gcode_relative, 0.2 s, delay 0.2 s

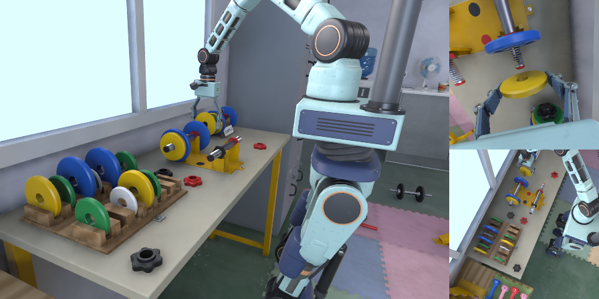R 520 -262 95, 0 0 -100, 100 -4 0, 103. Base. Camera 25 828 377, 33 -89 -31, -93 -36 5

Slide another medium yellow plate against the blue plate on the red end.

G91 G1 X-0.1 Y1.1 Z-5.9 A0.1 B0.2 C-0.1 S90.8
